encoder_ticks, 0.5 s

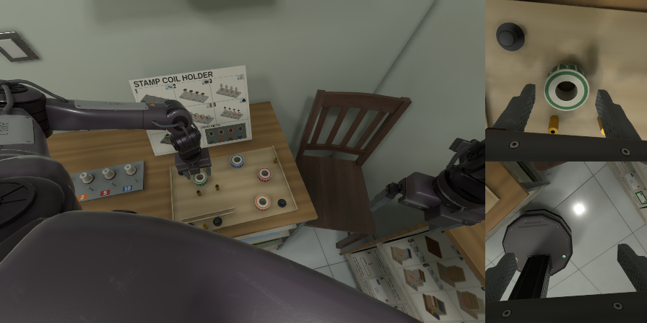R joints -35 129 36 131 -65 19 159, 372 -242 293, 0 0 -100, 0 -100 0, 110. L joints 67 65 -99 103 -62 -16 -20, 392 314 56, 0 0 -100, 57 -82 0, 66. Torso joints 849. Base. Head 22 58. Camera 119 27 725, 49 20 -85, 38 -93 0
1651,3513,2459,3541,1311,2267,3853,110,2813,2788,919,3222,1340,1866,1819,66,849,0,0,2048,2299,2707

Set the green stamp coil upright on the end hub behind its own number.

1651,3512,2459,3541,1311,2266,3853,110,2778,2760,907,3179,1385,1856,1798,66,849,0,0,2048,2300,2707
